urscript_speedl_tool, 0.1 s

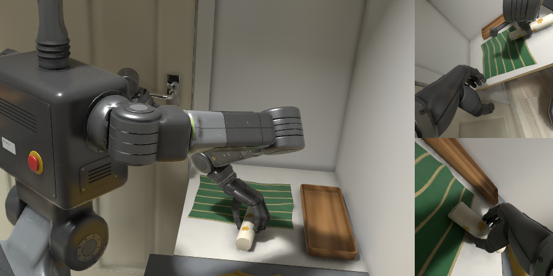R 158 793 1128, 9 97 -23, 96 -14 -23, 37, tips 16 19 125, 21 71 126, 4 72 125, -13 70 122, -28 68 109. L -96 674 1351, 0 100 0, -99 0 -17, 55, tips 15 -12 124, 21 -82 126, 4 -82 125, -12 -83 122, -28 -85 109. Base. Camera 818, 2 43 90, 100 -5 0

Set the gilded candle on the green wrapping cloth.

speedl(in_tool([0.000, 0.007, -0.050, 0.00, 0.00, 0.00]), a=5) # right
rq_move(196) # right
set_thumb([0.000, 0.000, 0.000]) # right
set_index([0.000, 0.000, 0.000]) # right
set_middle([0.000, 0.000, 0.000]) # right
set_ring([0.000, 0.000, 0.000]) # right
set_little([0.000, 0.000, 0.000]) # right
speedl(in_tool([0.000, 0.000, 0.000, 0.00, 0.00, 0.00]), a=5) # left
rq_move(107) # left
set_thumb([0.000, 0.000, 0.000]) # left
set_index([0.000, 0.000, 0.000]) # left
set_middle([0.000, 0.000, 0.000]) # left
set_ring([0.000, 0.000, 0.000]) # left
set_little([0.000, 0.000, 0.000]) # left
set_base([0.000, 0.000, 0.00])
